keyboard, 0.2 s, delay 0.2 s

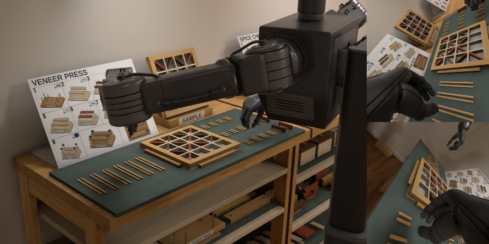R 234 630 1657, -16 98 13, -89 -9 -44, 12, tips 13 27 104, 20 52 106, 5 51 105, -8 33 56, -18 33 51. L -150 541 1382, 0 100 0, -2 0 -100, 13, tips 13 -27 105, 20 -52 106, 5 -52 105, -8 -34 56, -18 -33 50. Base. Camera 705, 0 35 94, 100 0 0

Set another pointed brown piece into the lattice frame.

R> d26 f2 w21 q3 x1
